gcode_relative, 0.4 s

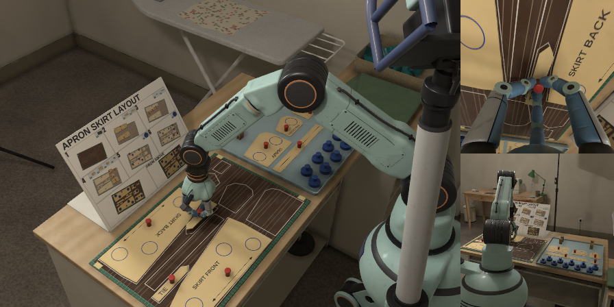R 496 211 43, -1 -1 -100, 97 -25 0, 8, tips 0 -11 146, 11 6 146, -11 6 146. Base. Camera -141 919 1126, 45 -60 -67, -80 -60 0

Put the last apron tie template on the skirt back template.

G91 G1 X0.1 Y0.1 Z-9.8 A0.0 B0.0 C0.7 S0.0
